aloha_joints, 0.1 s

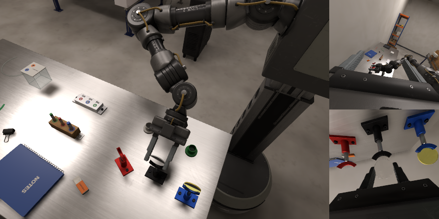R joints 40 72 -66 130 -9 -57 90, 530 -371 126, 85 0 -53, 0 100 0, 49. L joints 93 18 -41 132 -65 -19 -44, 403 -73 540, 29 -94 -15, -95 -31 10, 110. Torso joints 778. Camera 748 -281 671, -58 -22 -78, -43 90 7
[1.631, 0.314, -0.714, 2.295, -1.131, -0.327, -0.770, 1.00, 0.692, 1.257, -1.151, 2.273, -0.152, -0.998, 1.568, 0.45, 0.778]

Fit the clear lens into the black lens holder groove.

[1.631, 0.314, -0.714, 2.296, -1.131, -0.328, -0.770, 1.00, 0.671, 1.250, -1.152, 2.264, -0.110, -0.995, 1.531, 0.41, 0.778]
